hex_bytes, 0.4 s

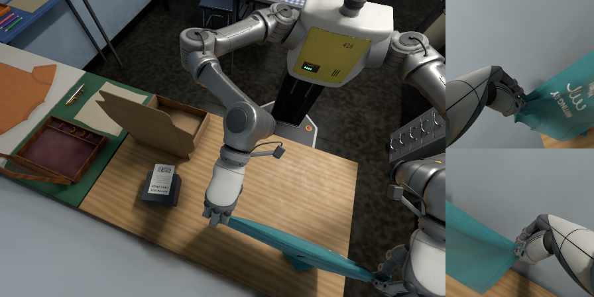R 6 516 69, -10 96 -26, -36 -28 -89, 0, tips 19 50 131, 25 63 135, 6 60 134, -11 56 131. L 354 518 -67, -10 96 -26, 36 28 89, 0, tips 18 -49 132, 25 -63 136, 7 -60 135, -11 -54 131. Base. Camera 812, 1 90 43, 100 -1 0

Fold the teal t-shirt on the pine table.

8066508DC7D2811807FFF8008008008008008008008008008008008008009A18DD82A8037FDFFF800800800800800800800800800800800800800800800
